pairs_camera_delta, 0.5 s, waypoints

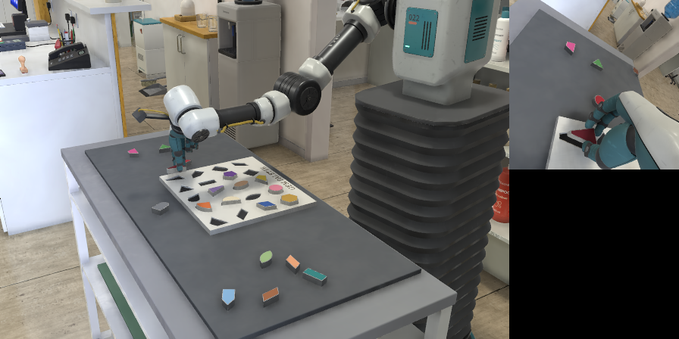R -197 -13 1410, 0 91 41, -16 -40 90, 14, tips 15 32 124, 24 63 125, 6 60 124, -10 43 56, -22 42 51. Base. Camera 1426, 0 -91 -41

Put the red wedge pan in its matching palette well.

position x=-2 y=+10 z=+2 rotation rx=+0.0 ry=-0.1 rz=-0.1 grip=-14 thumb thumb_x=+1 thumb_y=+7 thumb_z=-2 index index_x=-1 index_y=-5 index_z=-2 middle middle_x=+0 middle_y=-2 middle_z=-1 ring ring_x=+0 ring_y=+0 ring_z=+0 little little_x=+0 little_y=+0 little_z=+0 | base forward=+0 left=+0 turn_left=+0.0
